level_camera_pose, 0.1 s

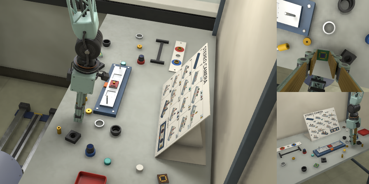R -157 997 962, -13 99 0, -4 0 -100, 35. Base. Camera 1851, 5 67 74, 100 -8 0
R461749491487599500496500400035 B500500500

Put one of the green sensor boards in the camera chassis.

R464738494487599499493499400025
